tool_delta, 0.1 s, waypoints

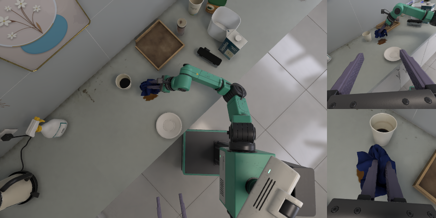R -74 1048 229, -72 68 12, 16 0 99, 16. L 24 817 -285, -14 37 92, 99 12 11, 80. Camera 1148, 0 100 9, 100 0 0

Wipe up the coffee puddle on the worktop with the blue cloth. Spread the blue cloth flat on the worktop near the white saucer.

R462476535500500500497 L500500500500500500500
